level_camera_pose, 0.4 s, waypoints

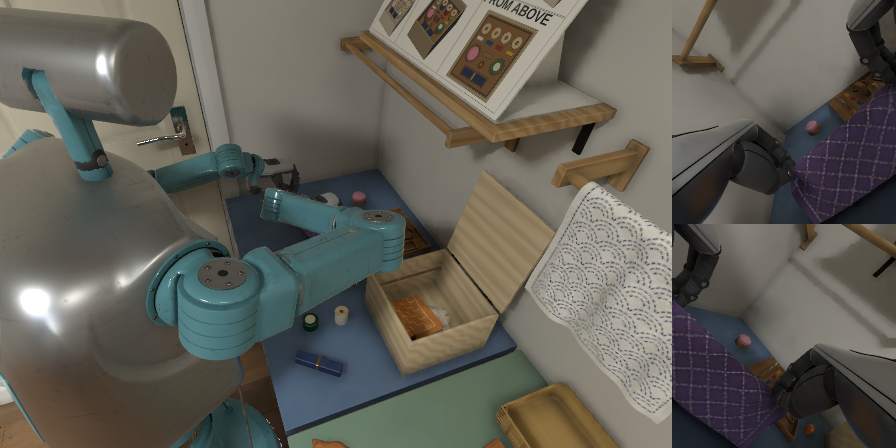R 0 702 791, 26 94 20, 74 -33 59, 0, tips 13 44 123, 22 51 125, 2 53 125. L -119 703 941, 26 95 20, -74 33 -59, 0, tips 14 -44 123, 21 -55 125, 4 -50 123. Base. Camera 807, 1 67 75, 100 -2 0
R500676448526594520574467559000t500500500i500500500m500500500 L470676485526595520426533441000t500500500i500500500m500500500 B500500500

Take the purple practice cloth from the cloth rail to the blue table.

R487689437525595520574468559000t507532482i497478488m502488493 L457689475525595519426531441000t506468482i498524488m500507495
